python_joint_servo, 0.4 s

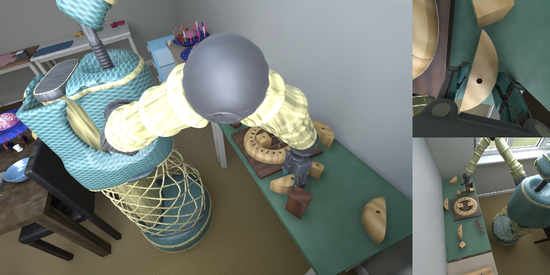R joints 138 36 9 115 -62 -38 30, 649 -364 62, 0 -1 -100, 12 -99 1, 61. Torso joints 580. Base. Camera 335 -764 803, 1 71 -71, 97 -17 -15
arm.servo_j([2.413, 0.626, 0.163, 2.009, -1.074, -0.666, 0.527])
arm.gripper.move(0.061)
torso.move(0.580)
base.move(0.000, 0.000, 0.000)

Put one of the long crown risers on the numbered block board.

arm.servo_j([2.400, 0.627, 0.163, 2.007, -1.087, -0.654, 0.536])
torso.move(0.578)
